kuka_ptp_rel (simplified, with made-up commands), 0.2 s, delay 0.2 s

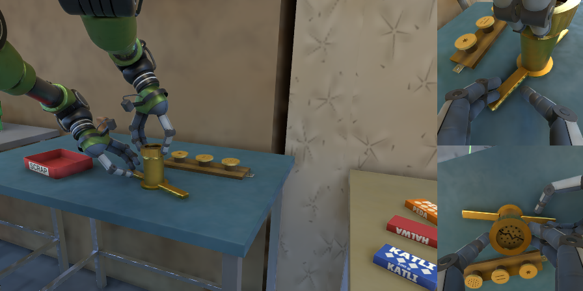R joints -58 27 52 -30 -105 -51, 383 163 107, -1 1 -100, -30 96 1, 54, tips 0 -37 145, 12 34 146, -12 35 147. L joints 42 -13 77 38 -98 -24, 357 247 30, 64 -39 -66, -66 -71 -22, 30, tips 0 24 145, 12 -22 146, -12 -23 146. Torso joints 829. Base. Camera -1 -509 328, 65 71 -28, 74 -67 1

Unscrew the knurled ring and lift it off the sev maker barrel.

R: PTP_REL {A1 0.58, A2 -4.73, A3 6.73, A4 1.43, A5 13.76, A6 -20.66}
R: GRIP(39.0)
L: GRIP(32.3)
